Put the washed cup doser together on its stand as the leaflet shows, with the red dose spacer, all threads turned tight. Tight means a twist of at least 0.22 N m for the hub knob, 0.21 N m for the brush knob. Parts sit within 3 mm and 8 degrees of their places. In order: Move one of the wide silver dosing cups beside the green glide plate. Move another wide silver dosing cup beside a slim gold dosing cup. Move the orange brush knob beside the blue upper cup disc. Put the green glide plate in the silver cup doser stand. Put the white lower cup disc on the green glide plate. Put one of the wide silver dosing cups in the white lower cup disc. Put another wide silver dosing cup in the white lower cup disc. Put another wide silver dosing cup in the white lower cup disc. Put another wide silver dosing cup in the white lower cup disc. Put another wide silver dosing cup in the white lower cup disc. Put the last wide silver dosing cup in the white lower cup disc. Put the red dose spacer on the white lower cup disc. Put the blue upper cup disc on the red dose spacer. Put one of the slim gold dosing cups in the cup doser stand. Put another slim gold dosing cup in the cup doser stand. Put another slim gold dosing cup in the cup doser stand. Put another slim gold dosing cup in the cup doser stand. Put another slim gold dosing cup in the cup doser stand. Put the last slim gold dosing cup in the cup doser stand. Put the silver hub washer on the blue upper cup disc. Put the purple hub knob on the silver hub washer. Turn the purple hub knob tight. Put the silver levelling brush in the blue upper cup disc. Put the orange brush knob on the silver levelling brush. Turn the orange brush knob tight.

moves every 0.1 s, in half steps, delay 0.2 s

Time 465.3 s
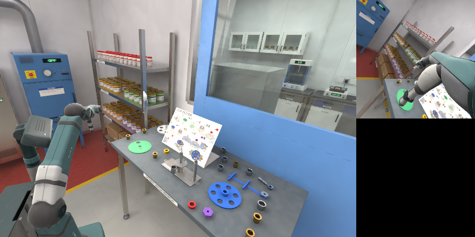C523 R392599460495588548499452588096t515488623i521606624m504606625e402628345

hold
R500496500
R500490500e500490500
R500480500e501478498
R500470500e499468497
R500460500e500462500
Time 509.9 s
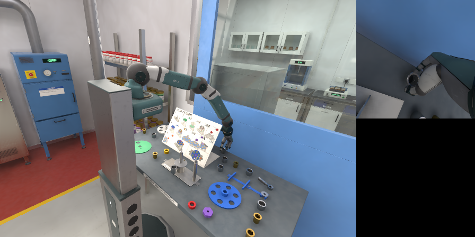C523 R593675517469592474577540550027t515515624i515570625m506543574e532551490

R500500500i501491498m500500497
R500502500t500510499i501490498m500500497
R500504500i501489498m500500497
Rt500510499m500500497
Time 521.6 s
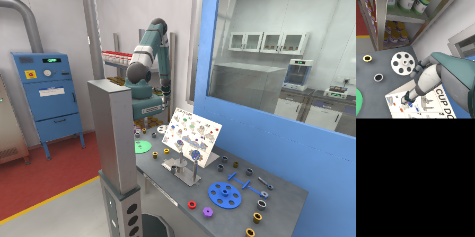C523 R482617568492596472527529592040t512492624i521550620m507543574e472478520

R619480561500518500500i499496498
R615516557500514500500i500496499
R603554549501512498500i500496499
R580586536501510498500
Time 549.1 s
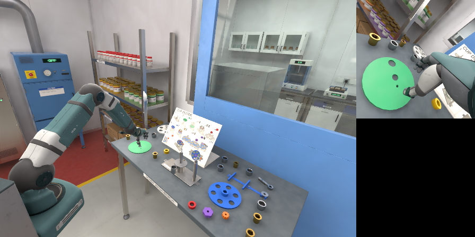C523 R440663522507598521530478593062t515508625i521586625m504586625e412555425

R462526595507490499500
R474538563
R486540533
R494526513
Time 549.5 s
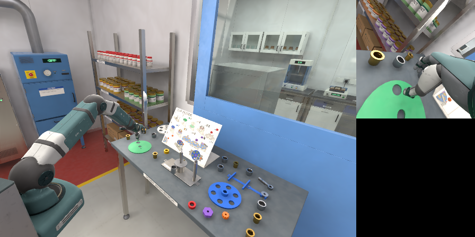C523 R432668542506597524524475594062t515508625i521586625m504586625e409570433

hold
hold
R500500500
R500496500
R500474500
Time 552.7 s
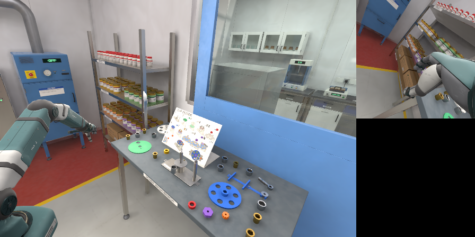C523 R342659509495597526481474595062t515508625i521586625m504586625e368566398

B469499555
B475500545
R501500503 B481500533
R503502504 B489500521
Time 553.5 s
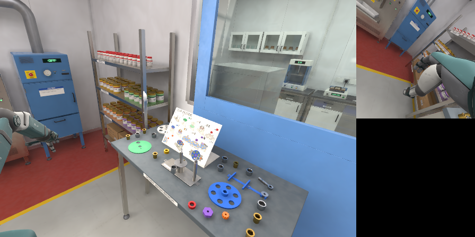C523 R308658481490596525463474589062t515508625i521586625m504586625e355566377

B544501500
B552501498
B559501496
B564500494
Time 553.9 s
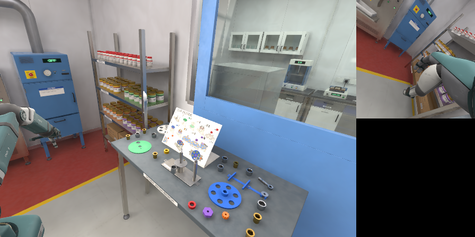C523 R303659495490596524463474589062t515508625i521586625m504586625e351566388

B565500493
B564500494
B559500495
B552500495
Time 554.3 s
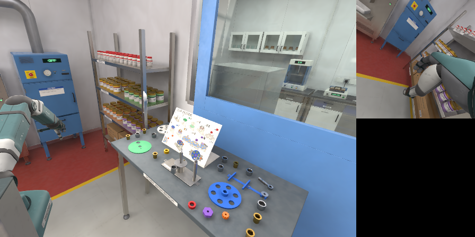C523 R295659521491597524464474590062t515508625i521586625m504586625e341566413

B543500497
B532500497
B520501498
hold
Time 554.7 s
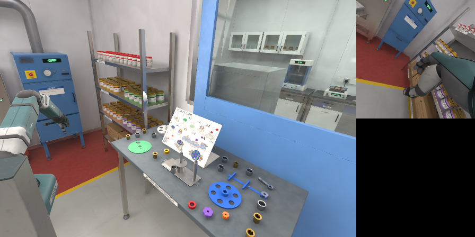C523 R289659542491597524465474590062t515508625i521586625m504586625e333566434

hold
hold
hold
hold
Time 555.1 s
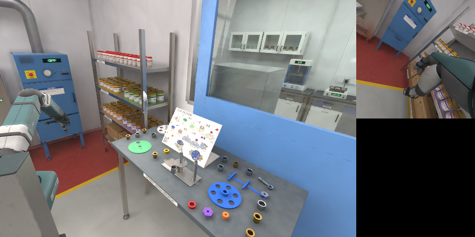C523 R288659544491596525466474590062t515508625i521586625m504586625e332566439

hold
hold
R524500496500504500500 B500500500
R553502490500508500500
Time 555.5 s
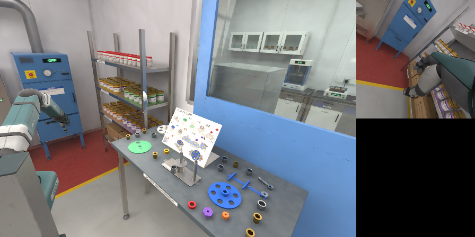C523 R288659545491597525466474590062t515508625i521586625m504586625e332566439

R585502485500512500500
R609502481500514500500
R624502477500518500500
R630504478498520499500
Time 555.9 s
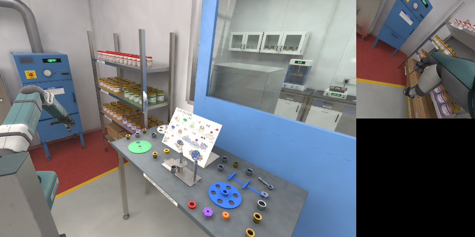C523 R304659542493596526473473593062t515508625i521586625m504586625e338559438

R632504479498520499500
R634504479498520499500
R637504483500522500500
R637504487500522500500
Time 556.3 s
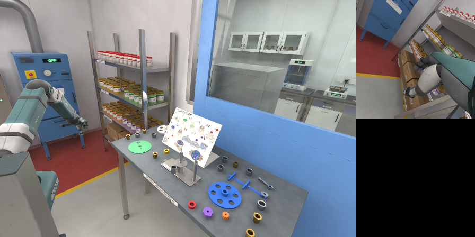C523 R328660537496596526485474595062t515508625i521586625m504586625e347554436

R636502494498522499500
R637502496498522499500
R639504502501522498500
R639504506501522498500
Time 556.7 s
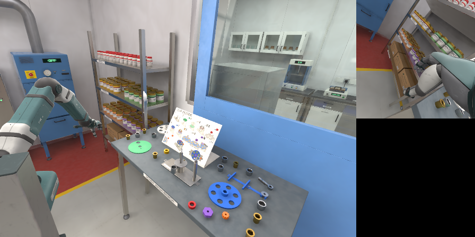C523 R360660535500597526503474597062t515508625i521586625m504586625e361551435

R637504510500522500500
R637502514500522500500
R635502518500522500500
R635502520500520500500
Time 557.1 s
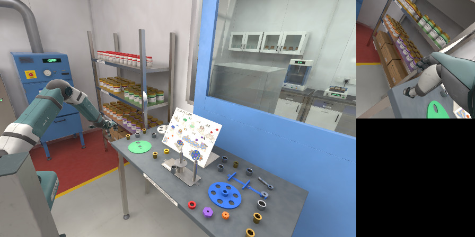C523 R385661536504597526517474595062t515508625i521586625m504586625e370553436

R636502520501520498500
R635506520501518498500
R624518519500516500500
R606530515500514500500
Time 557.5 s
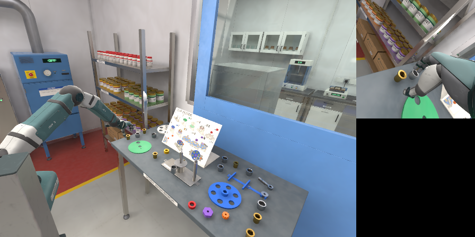C523 R416662541508597525532474591062t515508625i521586625m504586625e384562437

R574540508501510498500
R541542502
R515528501
hold
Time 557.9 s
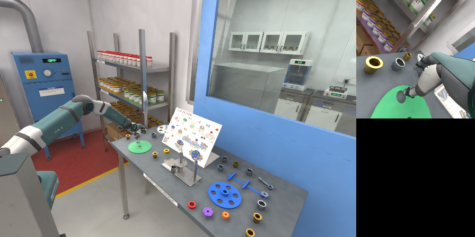C523 R432669543510597523539475589062t515508625i521586625m504586625e391570439

hold
hold
R501516498
R497528496
R479524488500498500500
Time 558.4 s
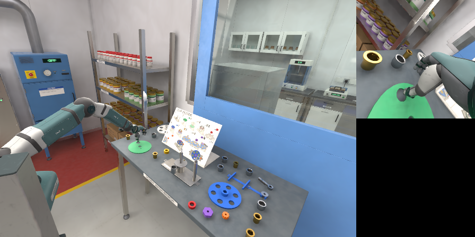C523 R433671543511597524539474588062t515508625i521586625m504586625e392574440

R457508478500496500500
R447502462500496500500
R448502451500496500500t501498500
R457502442t501497500
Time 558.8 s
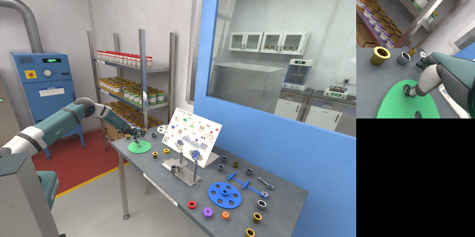C523 R428675540510597524537474589060t515510624i521586625m504586625e390571440

R465502435
R478502430t500496500
R490502427499504502500t500496500
R506502427499506502500t500496500
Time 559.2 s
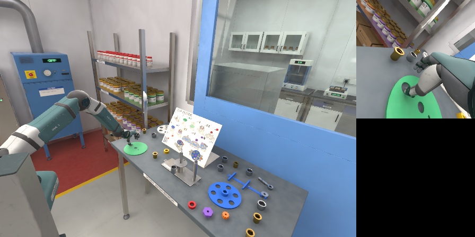C523 R419675527510596525536473590060t516510624i521586625m504586625e387561436

R518502429498508499500t499496500
R530502432498510499500
R538502438500510500500t498496499
R542502449500510500500
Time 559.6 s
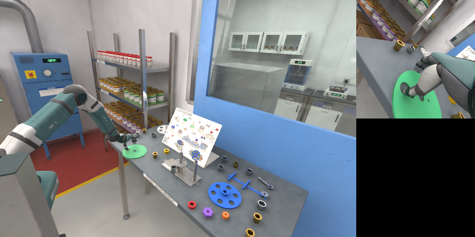C523 R421675512511596524540474588062t517508625i521586625m504586625e390555431

R541502460498510499500
R528502478t497498500
R510500494
R496486505t497500500
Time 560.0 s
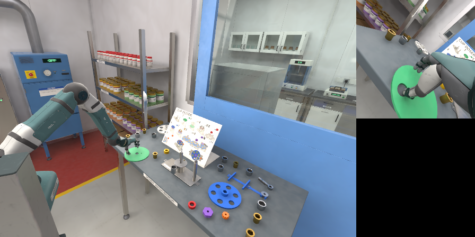C523 R428675503512596523546474585064t516506624i521586625m504586625e393553429

R490470511500498500500
R492460507t500502500
R496462503t501502500
R499476502
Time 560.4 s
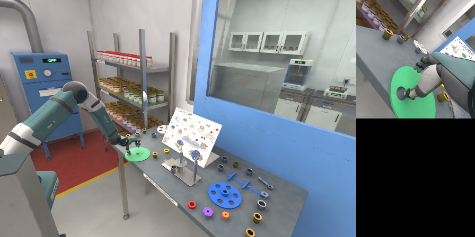C523 R429672503512597523546474585065t514506624i521586625m504586625e392551427

hold
hold
hold
hold
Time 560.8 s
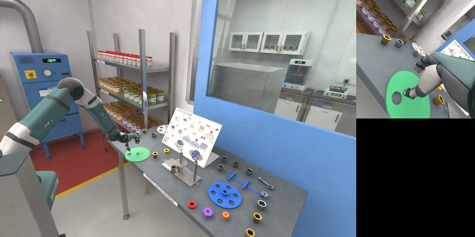C523 R428667504512597523545474585063t514507624i521586625m504586625e391548425

R497516496
R495530496
R495524496
R498508499
hold
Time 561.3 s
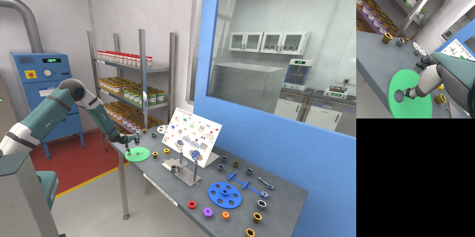C523 R428670503512597523545474585063t514507624i521586625m504586625e391550426

hold
R501516498
R500530496
R496524480
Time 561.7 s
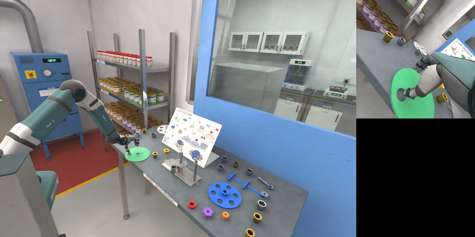C523 R427671503512597523545474585063t514507624i521586625m504586625e392551427

R492508465
R497500450500504500500
R505500443500506500500t500498501
R515502441500508500500
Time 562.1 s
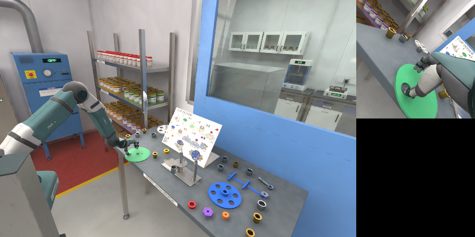C523 R426675498513597523546474585061t515510624i521586625m504586625e393551427

R523502442500510500500
R529500448500512500500
R535500450500512500500
R535500459500510500500
